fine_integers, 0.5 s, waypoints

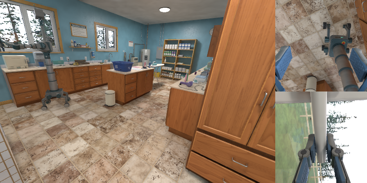R 311 -874 1688, 47 -88 1, 0 1 100, 16. L 566 265 1261, 0 0 -100, 0 -100 0, 96. Base. Camera -632 3176 1384, -42 -84 -34, -90 43 4
31088,-87419,168793,15297,3839,3819,1562,56639,26544,126118,-31391,-46,-5,9600,0,0,0

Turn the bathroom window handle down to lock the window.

31307,-87610,167821,15448,3365,4295,0,56650,26518,126115,-31398,-42,-5,9600,-3,-1,3
